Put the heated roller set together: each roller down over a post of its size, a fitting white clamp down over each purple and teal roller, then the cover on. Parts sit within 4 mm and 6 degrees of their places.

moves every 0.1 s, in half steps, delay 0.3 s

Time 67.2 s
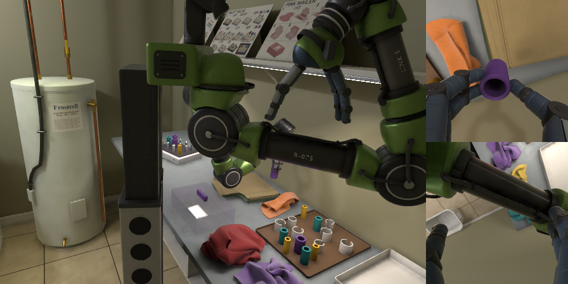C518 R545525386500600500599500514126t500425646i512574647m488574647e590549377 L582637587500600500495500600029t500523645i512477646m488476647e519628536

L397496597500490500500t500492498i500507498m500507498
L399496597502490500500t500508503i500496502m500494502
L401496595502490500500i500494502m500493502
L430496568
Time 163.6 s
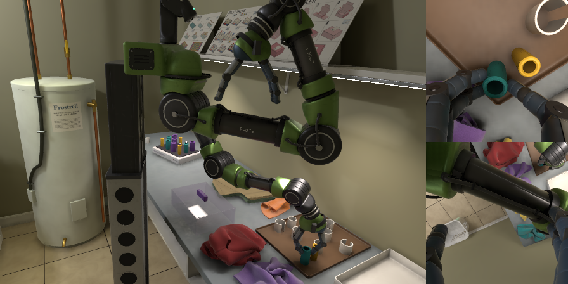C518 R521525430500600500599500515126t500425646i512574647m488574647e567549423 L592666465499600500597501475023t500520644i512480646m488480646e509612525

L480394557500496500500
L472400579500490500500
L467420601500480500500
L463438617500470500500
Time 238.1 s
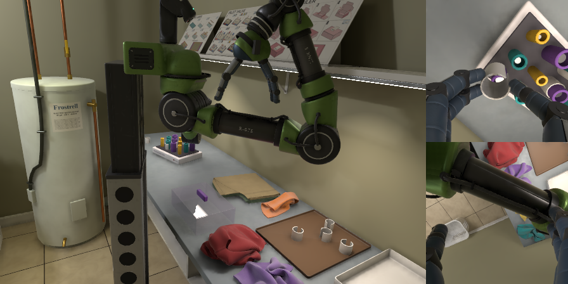C518 R521525431500600500599500515126t500425646i512574647m488574647e566549422 L469635708500600499401500514029t500523645i512477646m488477647e473612625

L450518574
L462518555
L479512531
hold
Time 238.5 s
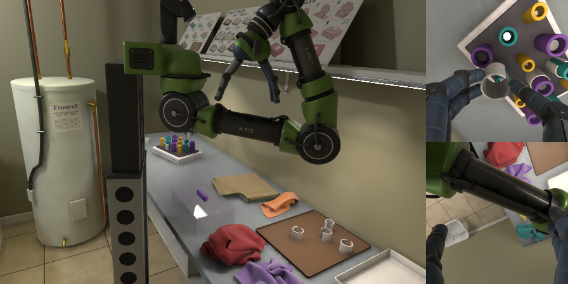C518 R521525431500600500599500515126t500425646i512574647m488574647e566549422 L460638722500600499400500494029t500523645i512477646m488477647e470600637

hold
L498498498
hold
hold
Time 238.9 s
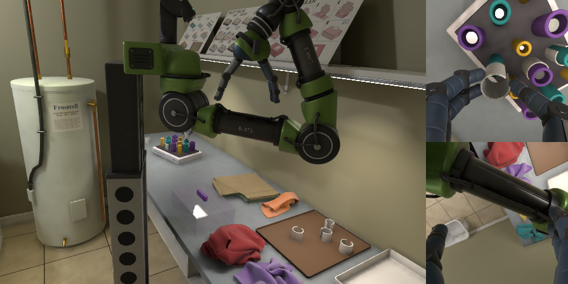C518 R521525431500600500599500515126t500425646i512574647m488574647e566549422 L457640727500600500400500494029t500523645i512477646m488477647e468593643

L500502496
L502508494
L502518492
L500530494
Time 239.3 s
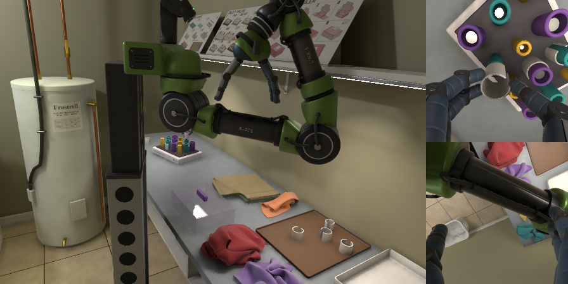C518 R521525431500600500599500515126t500425646i512574647m488574647e566549422 L457640727500600500400500494029t500523645i512477646m488477647e468593643

L498548496
L498562498
L498570498
L498566498
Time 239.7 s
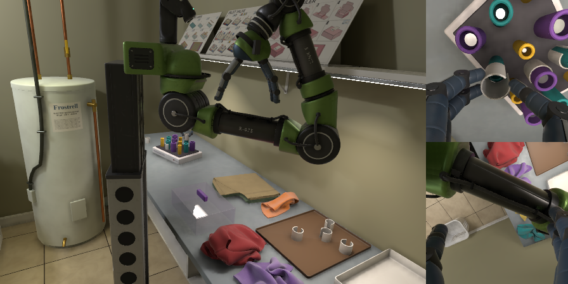C518 R521525431500600500599500515126t500425646i512574647m488574647e566549422 L457644727500600500400500494029t500523645i512477646m488477647e468594642

L498550498
L498528498
L498512498
hold
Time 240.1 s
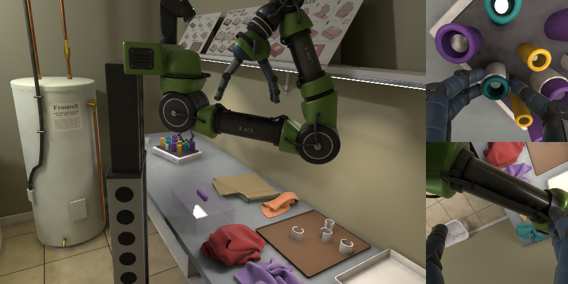C518 R521524431500600500599500515126t500425646i512574647m488574647e566549423 L457656727500600500400500494029t500523645i512477646m488477647e468594642

hold
hold
hold
hold
L500498496
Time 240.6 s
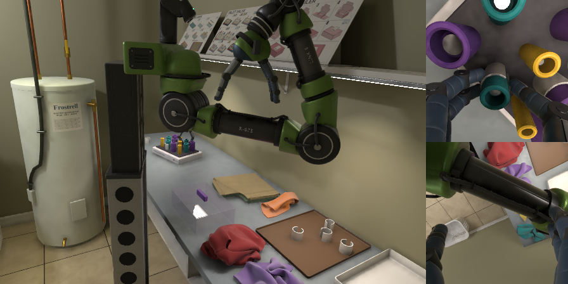C518 R521525431500600500599500515126t500425646i512574647m488574647e566549422 L457659727500600500400500494029t500523645i512477646m488477646e468593642

L500498494
hold
hold
hold
Lt500492498i500505499m500509498
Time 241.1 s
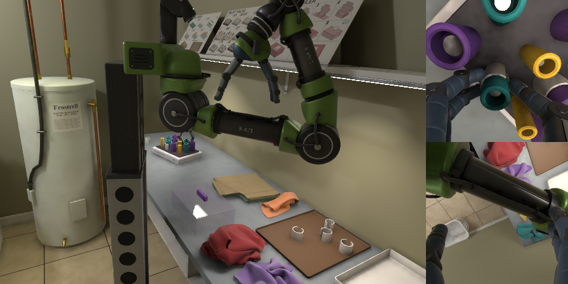C518 R521525431500600500599500515126t500425646i512574647m488574647e566549423 L457659727500600500400500494029t500523645i512477646m488477646e468594642

L498494496t500497499i500502499m500503499
L498478496t500501500i500499500m500499500
L500458496
L506428490t500501500i500498500m500499500
L515410476500504500500t500503500i500497500m500497500
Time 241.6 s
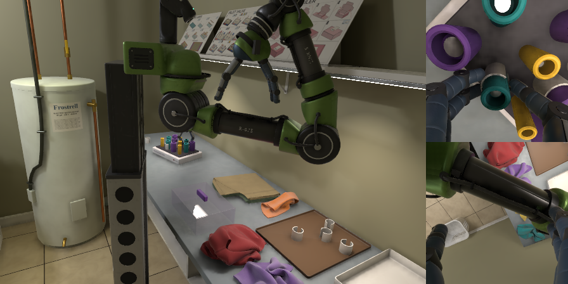C518 R521525431500600500599500515126t500425646i512574647m488574647e566549423 L457659726500600500400500494031t500524645i512476646m488476647e468594642

L536424447500516500500t500508500i500492500m500492500
L558454418500528500500t500511500i500492500m500491500
L575484396498536500500t500507500
L581498388498538500500i500497500m500497500
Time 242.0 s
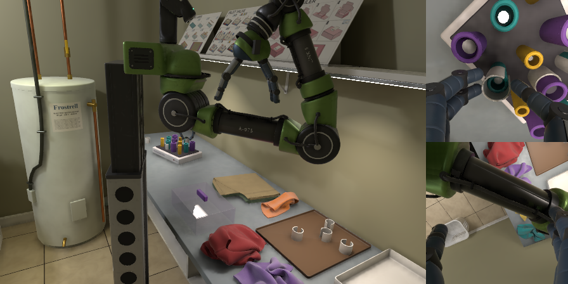C518 R521524431500600500599500515126t500425646i512574647m488574647e566549422 L459647724500600501400500495037t500527645i512474646m488473647e468597640

L583506386498538500500
L583508388498538500500
L583508388498538500500
L583508388498538500500
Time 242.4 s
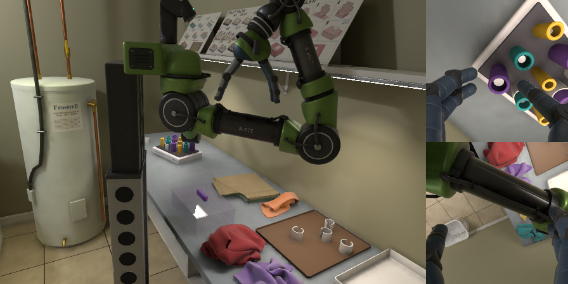C518 R521525431500600500599500515126t500425646i512574647m488574647e566549423 L471643708500600501401500515052t500535645i512467646m488466647e473611626

L583508388498538500500
L583508388498540500500
L583508388498542500500
L581508388500542498500
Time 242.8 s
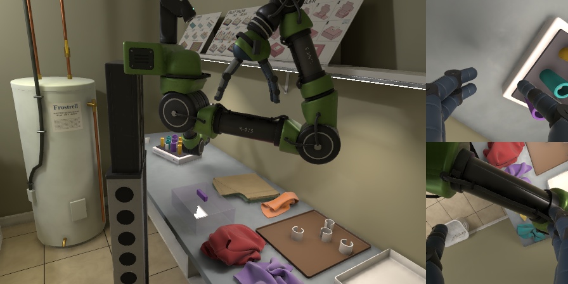C518 R521525431500600500599500515126t500425646i512574647m488574647e566549423 L486645689500600500407499537052t500535645i512467646m488466647e477622609

L581508390500542498500
L581510390498542498500
L581510390498542500500
L581512390498542500500
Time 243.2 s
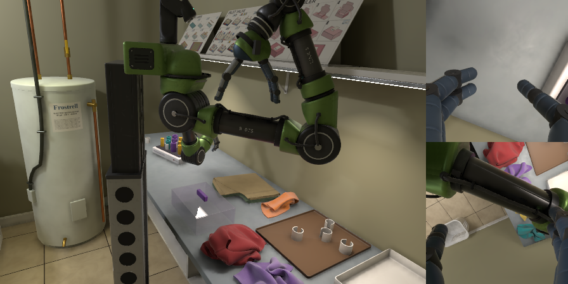C518 R521525431500600500599500515126t500425646i512574647m488574647e566549423 L501646670499600501419499559052t500535645i512467646m488466647e478629594

L581512392498544500500
L579512394498546498500
L577512396498546498500
L577512396498546498500
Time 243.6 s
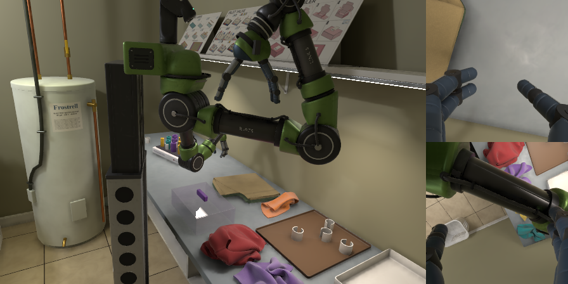C518 R521525431500600500599500515126t500425646i512574647m488574647e566549423 L515648651499600501437499577052t500535645i512466646m488466647e476632581

L577512396498546498500
L579512394498544498500
L579514394498540498500
L581514392498538498500
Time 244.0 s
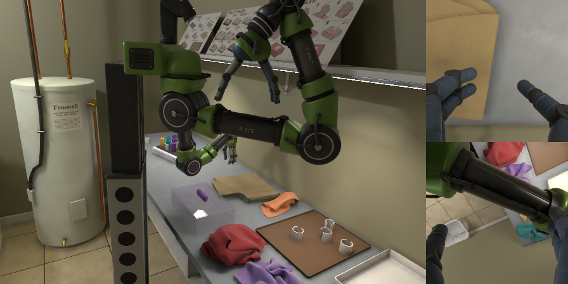C518 R521525431500600500599500515126t500425646i512574647m488574647e566549423 L529650632499600500460499592052t500535645i512467646m488466647e474634573

L581514392498536498500
L581512390498536498500
L581512390498534500500
L581512390498532500500
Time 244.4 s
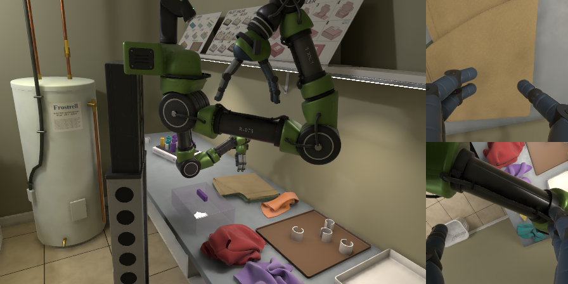C518 R521525431500600500599500515126t500425646i512574647m488574647e566549423 L543653614499600500484499599052t500535645i512467646m488466647e473634569

L583512390498528498500
L583510392498524498500
L583510392498520498500
L581510392500516498500
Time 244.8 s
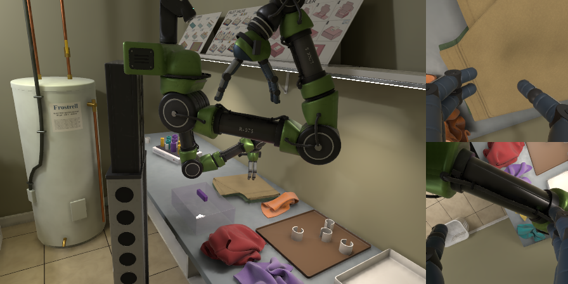C518 R521525431500600500599500515126t500425646i512574647m488574647e566549423 L558655595499600500504500600052t500535645i512467646m488466647e478633567

L581510390500512498500
L581508390498510498500
L581506390498510500500
L579508392498512500500
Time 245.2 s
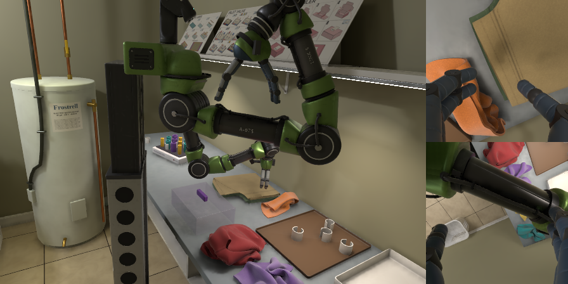C518 R521525431500600500599500515126t500425646i512574647m488574647e566549422 L572657576499600501516499599052t500535645i512467646m488466647e487631563

L579508392498512498500
L579508392498512498500
L581508390498510498500
L581508392
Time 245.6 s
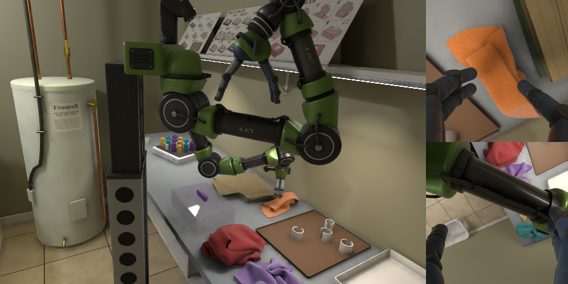C518 R521525430500600500599500515126t500425646i512574647m488574647e566549422 L587659556499600501522500598052t500535645i512467646m488466647e500626557

L579508394500504498500
L573508400
L558506418
L540504441
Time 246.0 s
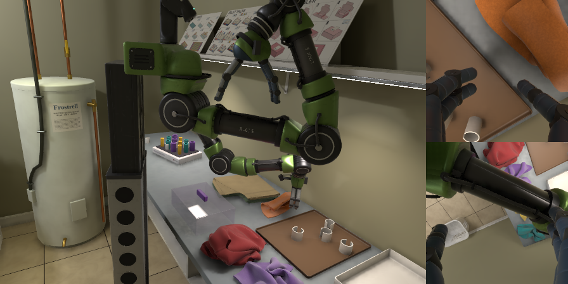C518 R521525430500600500599500515126t500425646i512574647m488574647e566549422 L601661537499600500527500596052t500535645i512467646m488466647e513618548

L521502469
hold
L500498500
hold
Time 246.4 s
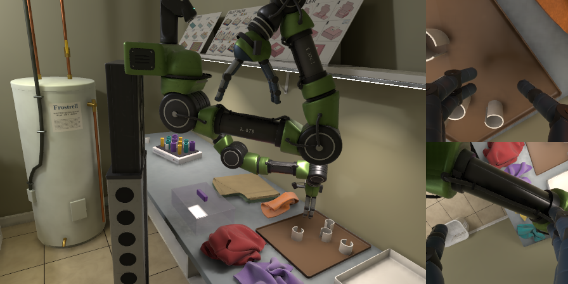C518 R521525430500600500599500515126t500425646i512574647m488574647e566549423 L611662523499600501528499596052t500535645i512467646m488466647e525606539

hold
hold
hold
L498498504
L498498506
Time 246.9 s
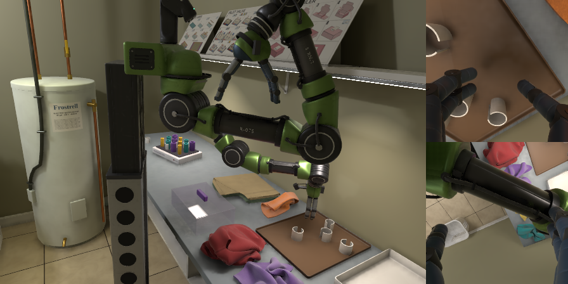C518 R521525431500600500599500515126t500425646i512574647m488574647e566549423 L612662523500600500528500596052t500535645i512467646m488466647e527604538

hold
hold
hold
B500499500
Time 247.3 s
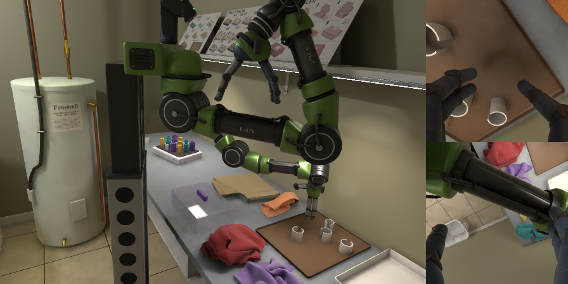C518 R521525430500600500599500515126t500425646i512574647m488574647e566549422 L612662523500600500528500596052t500535645i512467646m488466647e527604538

B503492500
B509479500
B515465499
B518457499
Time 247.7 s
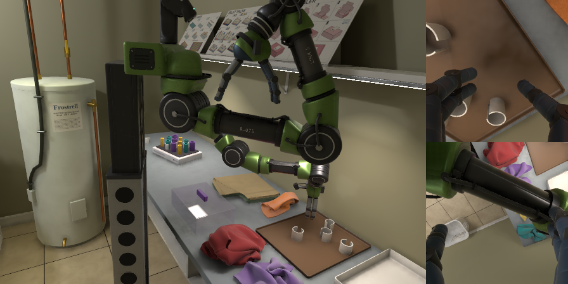C518 R521525430500600500599500515126t500425646i512574647m488574647e566549422 L612662523500600500528500596052t500535645i512467646m488466647e527604538

B518457499
B516464500
B510476500
L488494514
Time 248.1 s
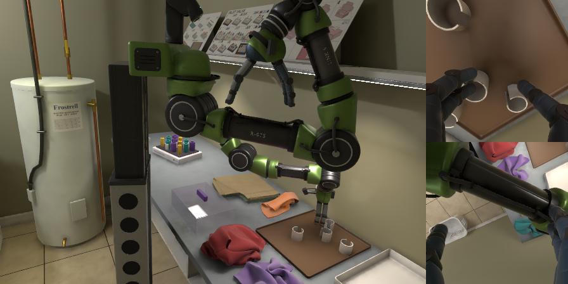C518 R529525417500600500599500515126t500425646i512574647m488574647e573549411 L621662509500600500528500596052t500535645i512467646m488466647e534603527

hold
hold
hold
hold
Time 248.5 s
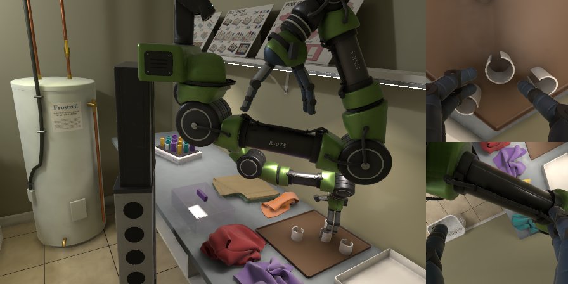C518 R534525408499600500599501515126t500425646i512574647m488574647e580548402 L626662500500600501528499596052t500535645i512467646m488466647e540605517

hold
hold
hold
hold
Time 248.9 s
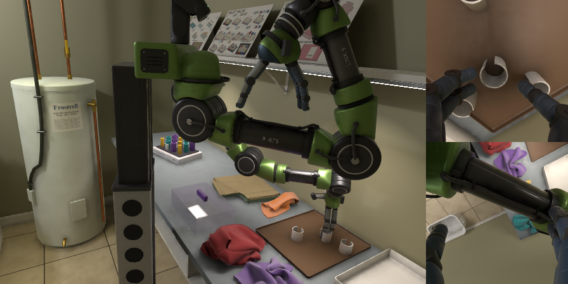C518 R533525410500600500599500514126t500425646i512574647m488574647e579549401 L625662502500600500528500596052t500535645i512467646m488466647e540604517

hold
hold
hold
L498514498
